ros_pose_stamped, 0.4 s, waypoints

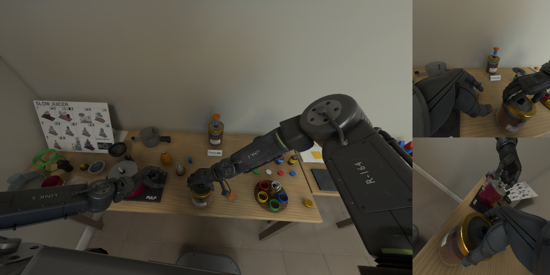R 388 59 135, -1 5 -100, 3 100 5, 81, tips 15 -9 103, 18 95 102, 3 93 104, -11 89 102, -24 86 87. L 367 205 213, 12 -73 -67, -99 -16 0, 20, tips 12 -16 105, 12 -62 106, 6 -36 62, -8 -34 56, -18 -33 50. Camera 129 7 750, 66 8 -75, 12 -99 0
right_pose: {position: {x: 0.3882, y: 0.0595, z: 0.1355}, orientation: {x: -0.017, y: -1.000, z: -0.024, w: 0.003}}
right_gripper: {position: 0.0806}
right_thumb: {thumb_x: 0.0150, thumb_y: -0.0093, thumb_z: 0.1033}
right_index: {index_x: 0.0178, index_y: 0.0946, index_z: 0.1016}
right_middle: {middle_x: 0.0029, middle_y: 0.0926, middle_z: 0.1039}
right_ring: {ring_x: -0.0114, ring_y: 0.0886, ring_z: 0.1016}
right_little: {little_x: -0.0239, little_y: 0.0857, little_z: 0.0870}
left_pose: {position: {x: 0.3673, y: 0.2048, z: 0.2129}, orientation: {x: 0.695, y: -0.594, z: 0.308, w: 0.264}}
left_gripper: {position: 0.0201}
left_thumb: {thumb_x: 0.0121, thumb_y: -0.0164, thumb_z: 0.1047}
left_index: {index_x: 0.0124, index_y: -0.0621, index_z: 0.1056}
left_middle: {middle_x: 0.0057, middle_y: -0.0361, middle_z: 0.0621}
left_ring: {ring_x: -0.0080, ring_y: -0.0340, ring_z: 0.0558}
left_little: {little_x: -0.0175, little_y: -0.0332, little_z: 0.0499}

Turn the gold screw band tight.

right_pose: {position: {x: 0.3893, y: 0.0637, z: 0.1288}, orientation: {x: -0.370, y: -0.929, z: -0.020, w: -0.007}}
right_gripper: {position: 0.0754}
right_thumb: {thumb_x: 0.0137, thumb_y: 0.0198, thumb_z: 0.1050}
right_index: {index_x: 0.0171, index_y: 0.0757, index_z: 0.1069}
right_middle: {middle_x: 0.0039, middle_y: 0.0803, middle_z: 0.1061}
right_ring: {ring_x: -0.0105, ring_y: 0.0830, ring_z: 0.1030}
right_little: {little_x: -0.0239, little_y: 0.0858, little_z: 0.0866}
left_pose: {position: {x: 0.3672, y: 0.2085, z: 0.2123}, orientation: {x: 0.695, y: -0.593, z: 0.309, w: 0.264}}
left_gripper: {position: 0.0205}
left_thumb: {thumb_x: 0.0121, thumb_y: -0.0163, thumb_z: 0.1047}
left_index: {index_x: 0.0124, index_y: -0.0620, index_z: 0.1056}
left_middle: {middle_x: 0.0056, middle_y: -0.0370, middle_z: 0.0613}
left_ring: {ring_x: -0.0081, ring_y: -0.0341, ring_z: 0.0559}
left_little: {little_x: -0.0182, little_y: -0.0332, little_z: 0.0492}
